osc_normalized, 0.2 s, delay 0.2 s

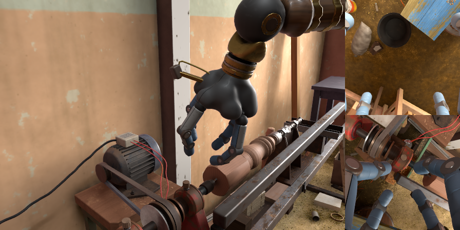R 605 -601 929, 23 -29 -93, -93 -36 -12, 59, tips 0 -39 178, 40 0 179, 0 40 179, -40 0 179. L 586 -32 1054, 1 -10 -99, -92 -38 3, 195, tips 0 110 179, 110 0 179, 0 -110 179, -110 0 179. Camera 802 -101 1171, -23 -92 -30, -97 25 -3

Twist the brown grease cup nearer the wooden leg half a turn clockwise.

[-0.002, 0.007, 0.004, -0.013, 0.002, 0.002, 0.39, 0.000, 0.000, 0.000, 0.000, 0.000, 0.000, 0.000, 0.000, 0.000, 0.000, 0.000, 0.000, -0.001, 0.000, 0.000, 0.000, 0.000, 0.000, -1.00, 0.000, 0.000, 0.000, 0.000, 0.000, 0.000, 0.000, 0.000, 0.000, 0.000, 0.000, 0.000]
